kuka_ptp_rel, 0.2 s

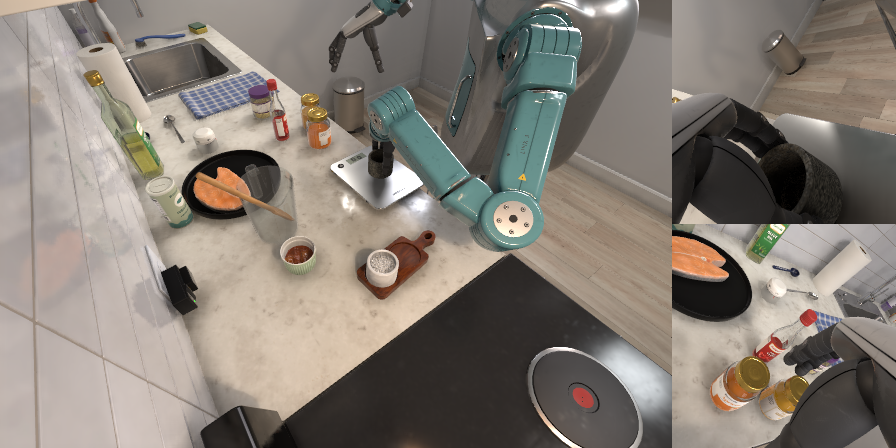R joints 109 0 -82 105 -112 102 -80, 403 76 238, 0 0 -100, 100 0 0, 96, tips 15 -12 123, 21 106 124, 4 106 125. L joints 10 57 -5 136 84 -80 -28, 314 226 74, 0 0 -100, -27 96 0, 57, tips 15 -11 124, 22 -82 126, 4 -84 125. Torso joints 349. Camera 285 876 579, 16 -63 -76, -98 -19 -5

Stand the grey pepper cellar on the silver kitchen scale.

L: PTP_REL {A1 0.06, A2 -0.02, A3 -0.05, A4 -0.01, A5 -0.02, A6 -0.02, A7 0.02}
L: GRIP(41.9)
